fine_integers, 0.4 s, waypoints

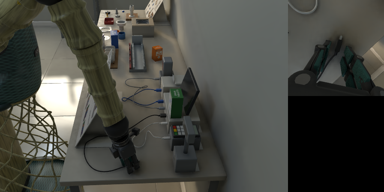R 604 -407 23, 19 11 -98, 49 -87 0, 35. Base. Camera 612 -1123 853, 5 82 -58, 100 -5 1
60435,-40665,2312,-29714,-7694,-3235,3520,0,0,0

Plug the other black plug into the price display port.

60454,-40693,1872,-29730,-7700,-3192,2522,4,0,4
